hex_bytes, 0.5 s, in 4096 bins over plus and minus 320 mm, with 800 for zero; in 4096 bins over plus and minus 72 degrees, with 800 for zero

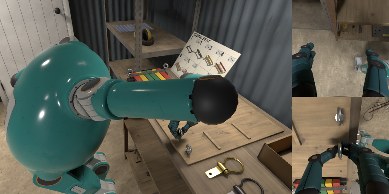R 155 564 590, 0 100 0, -91 0 -41, 2, tips 0 -9 144, 12 9 146, -12 9 146. L -278 858 1069, 47 86 19, 38 0 -92, 126, tips 0 75 145, 12 -74 147, -12 -74 147. Base. Camera 1441, 2 55 83, 100 -3 0

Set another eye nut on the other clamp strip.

61080F6BD8057FD77DFFF800800800800800800800800800800800800800800800000800800800800800800800800800800800800
